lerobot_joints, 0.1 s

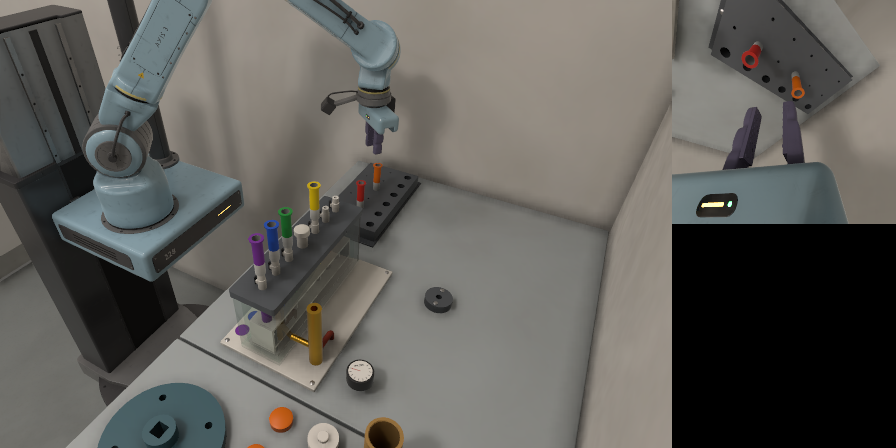R joints -38 29 -8 96 -13 64 -39, 496 278 990, 0 0 -100, -76 65 0, 27. Torso joints 491. Camera 857 -538 1464, -38 69 -62, 88 48 0
{"j1.pos": -38.2, "j2.pos": 29.2, "j3.pos": -8.0, "j4.pos": 96.3, "j5.pos": -12.8, "j6.pos": 64.1, "j7.pos": -38.6, "grip.pos": 37, "t1.pos": 491.3}

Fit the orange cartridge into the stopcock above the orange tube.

{"j1.pos": -40.8, "j2.pos": 33.0, "j3.pos": -7.2, "j4.pos": 94.7, "j5.pos": -11.7, "j6.pos": 61.5, "j7.pos": -34.5, "grip.pos": 37, "t1.pos": 491.3}
